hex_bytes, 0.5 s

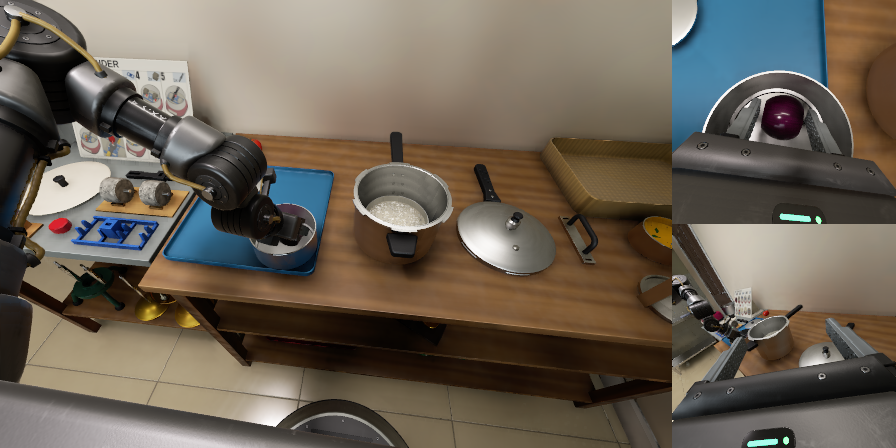R 435 243 213, -61 7 79, 80 8 60, 110. L -106 486 407, 19 81 55, 94 0 -33, 62. Base. Head 8 49. Camera 519, 0 76 65, 100 0 0

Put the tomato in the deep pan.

80080080080080080000087780175C8008008006EC800800800800800
